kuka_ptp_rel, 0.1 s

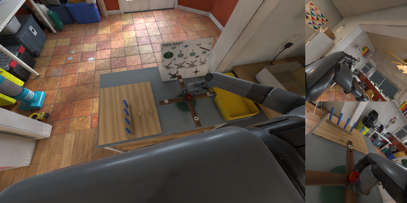R joints 8 72 -37 97 103 -40 -62, 454 -362 101, 0 0 -100, 50 86 0, 31, tips 16 19 123, 25 66 125, 6 66 124, -13 40 59. L joints -14 61 69 133 -138 64 -71, 436 461 772, 99 -13 1, -13 -96 -24, 96, tips 17 13 122, 29 -106 123, 6 -107 125, -18 -107 121. Torso joints 841. Base. Head -13 62. Camera 113 -14 777, 46 -11 -88, -23 -97 0

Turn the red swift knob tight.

R: PTP_REL {A1 -1.10, A2 1.30, A3 -1.69, A4 2.33, A5 -6.90, A6 5.40, A7 10.97}
R: GRIP(15.8)
L: PTP_REL {A1 -0.03, A2 -0.08, A3 0.09, A4 0.02, A5 0.08, A6 -0.02, A7 -0.08}
